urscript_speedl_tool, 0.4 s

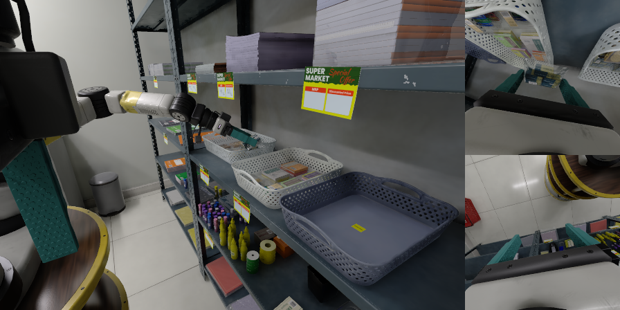R -121 124 95, 0 100 0, -49 0 87, 110. L 52 236 791, 86 50 10, -14 6 99, 88. Camera 380, -2 35 94, 100 5 0

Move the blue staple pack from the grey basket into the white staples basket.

speedl(in_tool([0.000, 0.001, 0.000, 0.00, 0.00, 0.00]), a=5) # right
rq_move(0) # right
speedl(in_tool([0.047, 0.232, -0.029, -0.14, -0.01, -0.06]), a=5) # left
rq_move(62) # left
